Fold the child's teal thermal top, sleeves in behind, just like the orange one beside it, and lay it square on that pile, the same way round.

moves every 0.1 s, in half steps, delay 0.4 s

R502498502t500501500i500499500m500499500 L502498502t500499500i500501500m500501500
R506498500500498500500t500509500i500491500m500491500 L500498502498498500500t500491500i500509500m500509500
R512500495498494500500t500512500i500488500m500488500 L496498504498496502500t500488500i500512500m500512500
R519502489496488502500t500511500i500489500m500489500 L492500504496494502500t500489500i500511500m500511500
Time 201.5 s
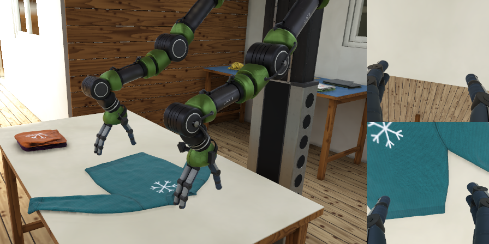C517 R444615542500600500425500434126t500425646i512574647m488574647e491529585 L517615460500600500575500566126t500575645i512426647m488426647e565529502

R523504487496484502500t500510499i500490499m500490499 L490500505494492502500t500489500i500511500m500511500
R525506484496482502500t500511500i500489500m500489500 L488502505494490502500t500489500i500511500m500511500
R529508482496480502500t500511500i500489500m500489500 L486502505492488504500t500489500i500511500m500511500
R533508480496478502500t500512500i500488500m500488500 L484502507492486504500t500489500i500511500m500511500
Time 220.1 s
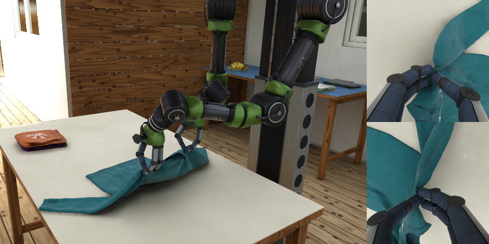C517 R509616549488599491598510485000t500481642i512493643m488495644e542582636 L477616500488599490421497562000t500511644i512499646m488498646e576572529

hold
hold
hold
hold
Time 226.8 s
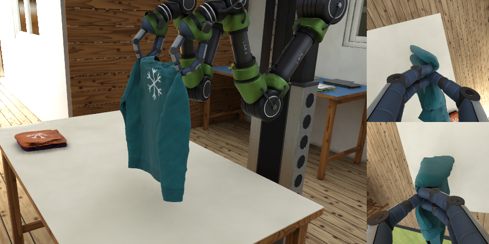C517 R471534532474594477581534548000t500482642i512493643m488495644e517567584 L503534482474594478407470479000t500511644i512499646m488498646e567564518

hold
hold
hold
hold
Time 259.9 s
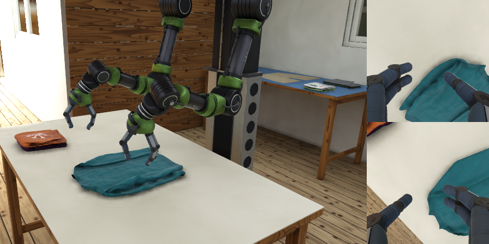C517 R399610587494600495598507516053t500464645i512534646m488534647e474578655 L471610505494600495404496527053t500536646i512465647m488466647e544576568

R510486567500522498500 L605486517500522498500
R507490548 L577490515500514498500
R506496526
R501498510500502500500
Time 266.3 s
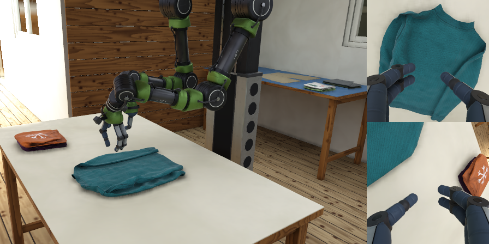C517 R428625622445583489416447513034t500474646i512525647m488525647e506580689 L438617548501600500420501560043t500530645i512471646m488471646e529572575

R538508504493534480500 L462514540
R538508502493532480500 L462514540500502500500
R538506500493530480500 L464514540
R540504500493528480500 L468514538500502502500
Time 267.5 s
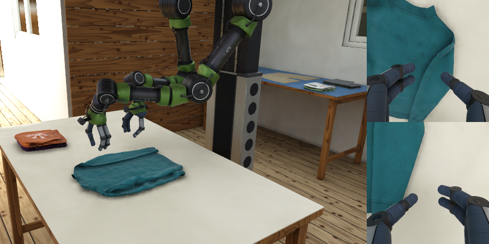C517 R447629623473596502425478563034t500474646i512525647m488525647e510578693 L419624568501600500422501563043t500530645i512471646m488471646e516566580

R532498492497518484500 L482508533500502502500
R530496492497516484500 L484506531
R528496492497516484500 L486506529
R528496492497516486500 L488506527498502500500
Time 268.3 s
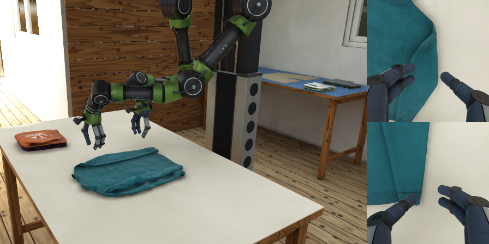C517 R457629620493600502439494579034t500474646i512525647m488525647e511578695 L412628579501600500423501564043t500530645i512471646m488471646e510563583

R508498498
hold
hold
hold
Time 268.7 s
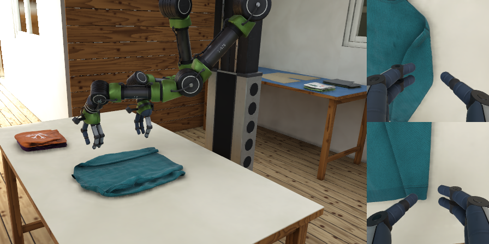C517 R460628619500600500444499583034t500474646i512525647m488525647e511578695 L410628582501600499424501565043t500530645i512471646m488471646e508562585

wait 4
R504504500 L504502498
R504508500 L504508498
R502514500 L502514498
R502518500498500498500 L502516500498500500500
R502522498 L502520500498500498500
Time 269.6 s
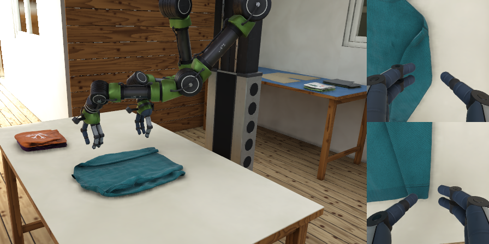C517 R461628619500600500444500583034t500474646i512525647m488525647e511578695 L410629583501600499424501565043t500530645i512471646m488471646e508562585

R502524498496500498500 L502522500
R502526498496500498500 L502524500498500498500
R502528500 L502526500498500498500
R502530500498500496500 L502528500498500498500
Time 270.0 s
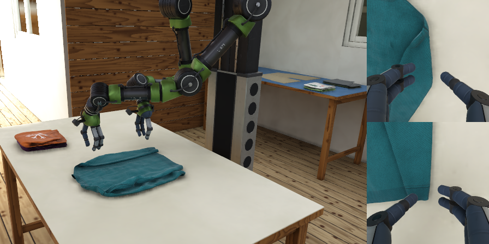C517 R461631619500600500444501583034t500474646i512525647m488525647e511578695 L410631582501600499424501565043t500530645i512471646m488471646e508561585

R502530498 L502530498498500498500
R500530498496500496500 L502528498498500498500
R502528498 L502526498496500498500
R502524498 L500522500
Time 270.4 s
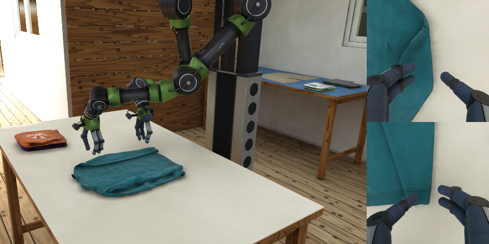C517 R461636619502600498444503583034t500474646i512525647m488525647e512578695 L410636582502600498424504565043t500530645i512471646m488471646e506560585

R502522498498500498500 L502522500
R502518498 L502516500
R502514500 L502512500
R502508500 L502508500500500498500
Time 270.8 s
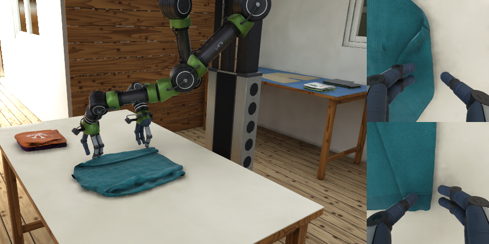C517 R461641618504600496444505583034t500474646i512525647m488525647e512578694 L410641582504600496424505565043t500530645i512471646m488471646e504558584

hold
hold
hold
hold
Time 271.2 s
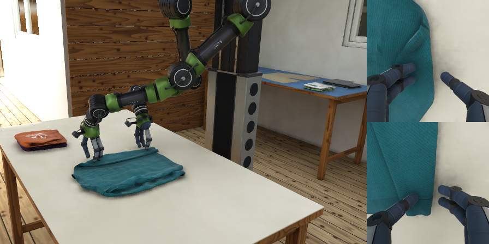C517 R461644618505600495444507583034t500474646i512525647m488525647e511578693 L410644582504600495424506565043t500530645i512471646m488471646e501555584

hold
hold
hold
R502498498
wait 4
R504500500 L504500500
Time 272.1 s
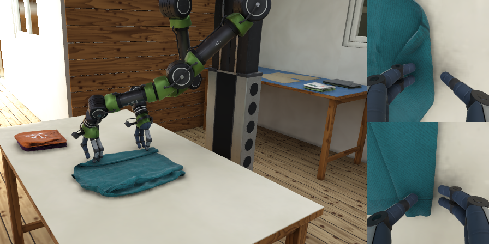C517 R460644618505600495444507583034t500474646i512525647m488525647e511578693 L410644582505600495424507565043t500530645i512471646m488471646e500554584

R504502500 L504502500
R504504500 L504504500
R502506500 L502504500
R502506500 L502506500
R502506500 L504506500
R502504500 L504506500
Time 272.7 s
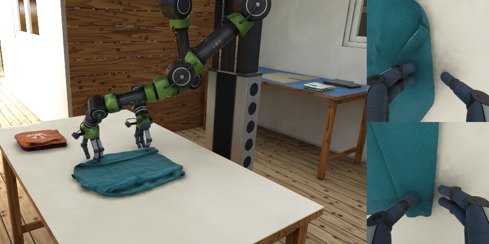C517 R461644618505600495444507583034t500474646i512525647m488525647e511578693 L410645582505600495424507565043t500530645i512471646m488471646e500554584

R502504500 L504504500
R502504500 L504504500
R502504500 L502504500
R502504500 L502504500
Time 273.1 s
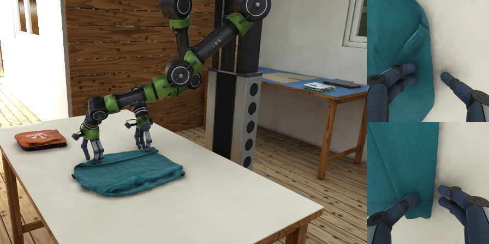C517 R461646618505600495445507583034t500474646i512525647m488525647e511578693 L410646582505600495424507565043t500530645i512471646m488471646e499553584

R504504500
R502506500
R502506500 Lt500501501i500500501m500500501
hold
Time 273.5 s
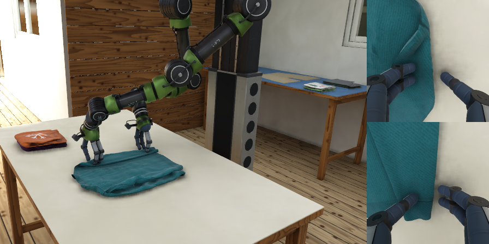C517 R461646618505600495444507583034t500474646i512525647m488525647e511578693 L410647582505600495424507565042t500530645i512471646m488471646e498553584

hold
Li500501500
Lm500501500
Rt500499500
hold
Rt500505500i500495500m500495500 L506504498t500495500i500506500m500506500
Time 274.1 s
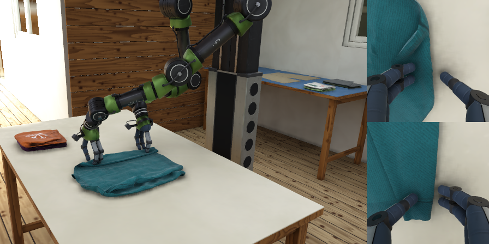C517 R461647618504600495445506583034t500474646i512525646m488525647e511578693 L410646582505600496424506565042t500529645i512471647m488471647e498552584

R504504498
Rt500505500m500495500 L508504498t500495500m500506500
R506502498t500505500i500496500m500495500 L508502498t500495500i500506500m500506500
Rt500505500i500496500m500495500 L508502498t500495500m500506500
R506502500t500505500i500496500m500495500 L508502498t500495500i500505500m500506500
R506504500t500505500i500496500m500495500 L506502498t500495500i500505500m500506500
Rt500505500i500496500m500495500 L506502498500500502500t500495500i500505500m500506500
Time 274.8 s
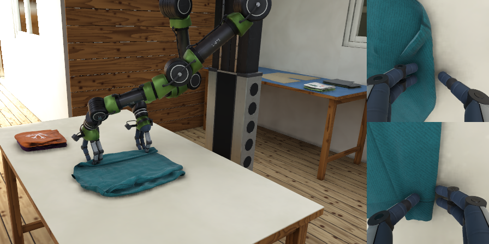C517 R461647617505600495444507583025t500478646i512521646m488520647e510578693 L410647581505600495424507565032t500525645i512476647m488476647e498553584

R504504500t500505500i500496500m500495500 L506504498t500495500i500505500m500506500
R504504500t500505500i500495500m500495500 Lt500495500i500505500m500506500
R504504500t500505500i500495500m500495500 L506504498t500495500i500505500m500506500
R504504500t500505500i500495500m500495500 L506504498t500495500i500505500m500506500
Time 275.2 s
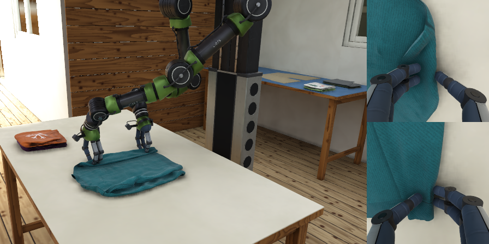C517 R461647617505600495445507583016t500483645i512517646m488515647e510578693 L411646581505600495424507564022t500520645i512480647m488480647e499553584

R504504500t500505500i500495500m500494500 L506504498t500495500i500505500m500506500
R504504500t500499500i500495500m500494500 L506504500t500495500i500505500m500506500
R504506500t500499500i500495500m500494500 L506502500t500495500i500505500m500506500
Ri500494500m500494499 Lt500494500i500505500m500506500
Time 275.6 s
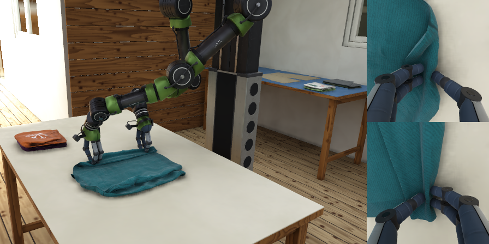C517 R462647616505600495445507583005t500488645i512511647m488509647e510578693 L411646580504600495424506564010t500513646i512486647m488487647e500554583

R504504502500500500500i500494499 L504504500t500494500i500506500m500501500
Ri500493499 L504504500500500500500t500497499i500506499m500500499
Rt500509496i500492496m500491496 Li500507499
Rt500518492i500486493m500485492 Lt500488494i500509496m500510496
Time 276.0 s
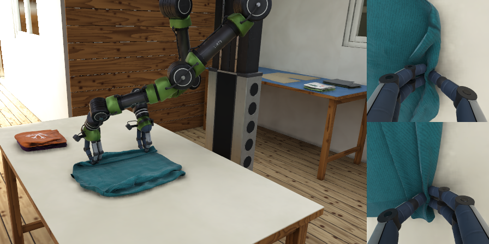C517 R462647616505600495444507583000t500489645i512508647m488505648e510578693 L412646580504600495424506565001t500509646i512490647m488491647e501555583

Rt500524486i500482489m500479488 Lt500479489i500515492m500517493
Rt500524487 Lt500473484i500520489m500522490
Rm500480489
Rt500522488
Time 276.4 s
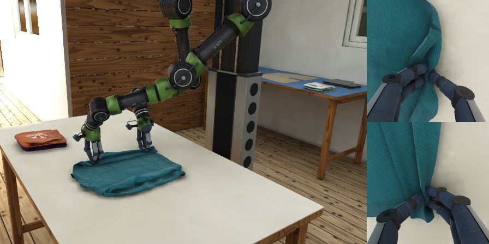C517 R462647616505600494445507583000t500489645i512503647m488503647e510578694 L412646580504600495424507564000t500508647i512492648m488490647e501555583

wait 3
R504498502502500502500 L504500500
R504494500504500502500 L506494500502500502500
R506488500506500504500 L506488498504500504500
R506484498506500506500 L508484496506500506500
R508480496506500508500 L508478494508500507500
